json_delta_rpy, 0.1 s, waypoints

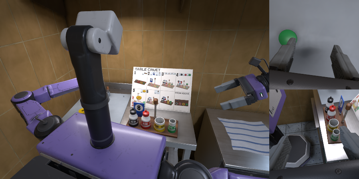R 378 -322 341, -7 84 -53, 98 15 11, 94. L 526 345 98, 42 2 -91, 5 -100 0, 68. Base. Camera -185 -207 648, 80 35 -48, 38 -92 -3

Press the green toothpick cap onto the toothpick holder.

{"right": {"position": {"x": 0.4, "y": 0.8, "z": -0.2}}, "left": {"position": {"x": 1.9, "y": 55.4, "z": -22.1}, "rotation": {"roll": 0.0, "pitch": 0.1, "yaw": 2.1}}, "base": {"forward": -0.2, "left": 0.0, "turn_left": 0.1}}
